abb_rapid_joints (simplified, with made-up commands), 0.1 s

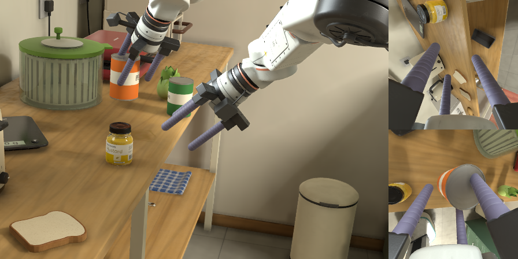R joints 132 62 43 102 47 93 156, 649 -494 178, 28 -43 -86, 48 -71 51, 80. L joints 111 3 67 108 34 70 -12, 573 -198 140, 64 -29 -71, -64 30 -71, 74. Torso joints 779. Camera 808 1031 573, -20 -92 -33, -98 18 8
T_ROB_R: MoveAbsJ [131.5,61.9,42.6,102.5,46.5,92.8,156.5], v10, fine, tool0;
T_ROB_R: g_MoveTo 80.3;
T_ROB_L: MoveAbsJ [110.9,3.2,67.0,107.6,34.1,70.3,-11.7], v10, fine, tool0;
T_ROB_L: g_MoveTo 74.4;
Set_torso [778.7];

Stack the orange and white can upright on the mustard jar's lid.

T_ROB_R: MoveAbsJ [131.1,60.8,44.5,106.5,47.6,89.7,153.7], v300, fine, tool0;
T_ROB_R: g_MoveTo 70.9;
T_ROB_L: MoveAbsJ [110.9,3.1,67.0,107.6,34.1,70.3,-11.7], v10, fine, tool0;
